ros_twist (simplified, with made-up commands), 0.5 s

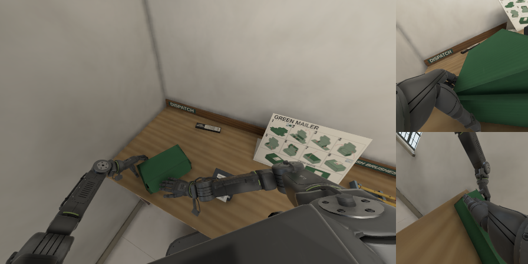R 341 21 59, 11 18 -98, 53 82 21, 25, tips 47 87 62, 22 120 81, 3 128 86, -12 122 82, -33 103 71. L 535 179 50, -10 -37 -92, -74 65 -17, 81, tips 12 10 103, 17 -90 104, 3 -89 105, -11 -90 102, -24 -88 86. Base. Head -16 49. Camera 128 -21 732, 63 -18 -75, -28 -96 0

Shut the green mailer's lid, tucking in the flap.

right_twist: {linear: {x: 0.002, y: 0.001, z: 0.001}, angular: {x: 0.00, y: 0.00, z: 0.00}}
right_gripper: {position: 0.025}
right_thumb: {thumb_x: 0.000, thumb_y: 0.000, thumb_z: 0.000}
right_index: {index_x: 0.000, index_y: 0.000, index_z: 0.000}
right_middle: {middle_x: 0.000, middle_y: 0.000, middle_z: 0.000}
right_ring: {ring_x: -0.004, ring_y: -0.003, ring_z: 0.002}
right_little: {little_x: 0.000, little_y: 0.000, little_z: 0.000}
left_twist: {linear: {x: 0.000, y: 0.000, z: 0.000}, angular: {x: 0.00, y: 0.00, z: 0.00}}
left_gripper: {position: 0.081}
left_thumb: {thumb_x: 0.000, thumb_y: 0.000, thumb_z: 0.000}
left_index: {index_x: 0.001, index_y: 0.003, index_z: 0.001}
left_middle: {middle_x: 0.000, middle_y: 0.000, middle_z: 0.000}
left_ring: {ring_x: 0.000, ring_y: 0.000, ring_z: 0.000}
left_little: {little_x: 0.000, little_y: 0.000, little_z: 0.000}
cmd_vel: {linear: {x: 0.000, y: 0.000}, angular: {z: 0.000}}
head: {pan: 0.00, tilt: 0.00}
